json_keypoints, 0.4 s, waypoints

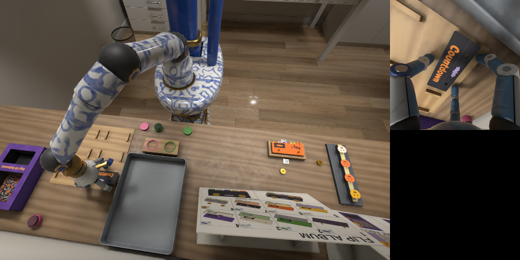R 563 -251 21, 0 0 -100, 100 1 0, 90, tips 0 -53 147, 46 27 146, -46 26 147. Base. Camera 682 168 746, -47 -8 -88, -12 99 -2
{"arm": {"points": [563.0, -250.5, 141.3, 507.8, -251.1, 21.4, 617.9, -250.1, 21.2], "thumb": [0.0, -53.2, 146.8], "index": [45.9, 26.6, 146.4], "middle": [-46.0, 26.4, 146.7]}, "base": [0.0, 0.0, 0.000]}

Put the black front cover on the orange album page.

{"arm": {"points": [563.0, -250.6, 141.5, 512.4, -251.1, 21.5, 613.2, -250.2, 21.4], "thumb": [0.0, -38.9, 146.8], "index": [46.1, 26.8, 146.4], "middle": [-46.5, 26.4, 146.7]}}
